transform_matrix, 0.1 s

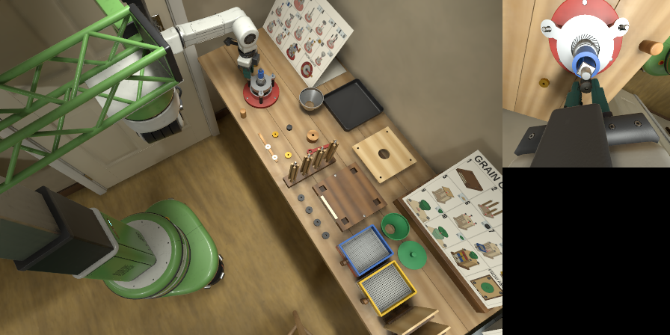R 763 228 106, 0 0 -100, -85 -53 0, 21. Base. Camera 295 -491 1203, 19 32 -93, 80 -60 -4
matrix: 0.531 -0.847 -0.002 0.763 -0.847 -0.531 0.004 0.228 -0.004 0.000 -1.000 0.106; gripper: 0.021
base: 0.000 0.000 0.000

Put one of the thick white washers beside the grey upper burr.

matrix: 0.529 -0.848 -0.002 0.763 -0.848 -0.529 0.003 0.228 -0.003 0.000 -1.000 0.104; gripper: 0.000
